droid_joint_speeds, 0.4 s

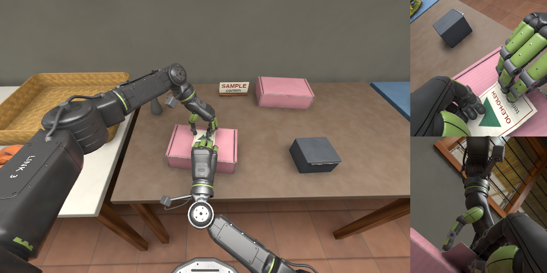R joints 7 4 -55 98 90 58 -100, 482 10 104, 90 -12 -43, 44 6 90, 0, tips 15 42 125, 21 54 125, 4 53 126, -13 50 121, -28 50 110. L joints 80 10 -87 46 114 -75 -65, 551 14 97, -11 9 -99, 13 99 8, 31, tips 15 -24 124, 21 -69 125, 4 -70 125, -12 -70 122, -27 -73 109. Torso joints 425. Base. Head 0 49. Camera 101 0 592, 66 0 -75, 0 -100 0

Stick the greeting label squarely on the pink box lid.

[0.01, 0.00, 0.00, -0.01, 0.01, 0.00, 0.00, 1.00, 0.000, 0.000, 0.000, 0.000, 0.000, 0.000, 0.000, 0.000, 0.000, 0.000, 0.000, 0.000, 0.000, 0.000, 0.000, -0.05, -0.03, 0.01, -0.08, -0.02, 0.01, -0.06, 0.67, 0.000, 0.000, 0.000, 0.000, 0.000, 0.000, 0.001, 0.001, 0.003, 0.000, 0.000, 0.000, 0.000, 0.000, 0.000, 0.000, 0.000, 0.000, 0.000, 0.00, 0.00]
